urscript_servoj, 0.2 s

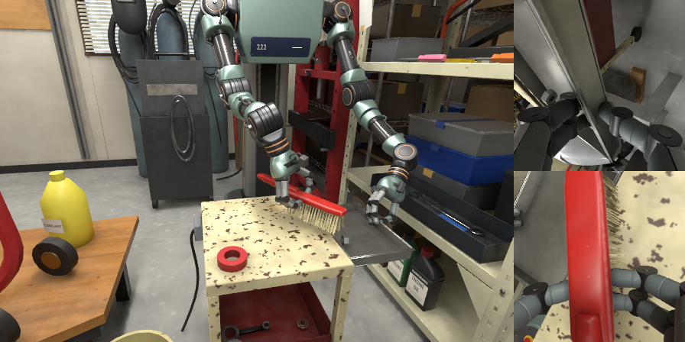R joints 29 -9 61 15 -77 62, 613 -70 65, 20 39 -90, 52 -82 -23, 27, tips 0 -31 130, 12 16 129, -12 11 129. L joints 25 7 39 64 -51 -133, 612 167 -22, 46 -61 -65, 23 78 -58, 0, tips 0 7 144, 12 -9 146, -12 -10 146. Torso joints 540. Camera 1232 -324 412, -91 20 -37, 21 98 1
servoj([0.5003, -0.1539, 1.0713, 0.2556, -1.3414, 1.0753]) # right
rq_move(200) # right
set_thumb([0.000, -0.031, 0.130]) # right
set_index([0.012, 0.016, 0.129]) # right
set_middle([-0.012, 0.011, 0.129]) # right
servoj([0.4387, 0.1231, 0.6841, 1.1248, -0.8885, -2.3150]) # left
rq_move(255) # left
set_thumb([0.000, 0.007, 0.144]) # left
set_index([0.012, -0.009, 0.146]) # left
set_middle([-0.012, -0.010, 0.146]) # left
set_torso([0.540])

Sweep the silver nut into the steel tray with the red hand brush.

servoj([0.4449, -0.1050, 1.1560, 0.3354, -1.4417, 0.8917]) # right
rq_move(230) # right
set_thumb([0.000, -0.017, 0.126]) # right
set_index([0.012, 0.000, 0.119]) # right
set_middle([-0.012, 0.007, 0.127]) # right
servoj([0.4367, 0.1255, 0.6850, 1.1390, -0.8917, -2.3218]) # left
set_thumb([0.000, -0.008, 0.137]) # left
set_index([0.012, 0.007, 0.138]) # left
set_middle([-0.012, 0.015, 0.130]) # left
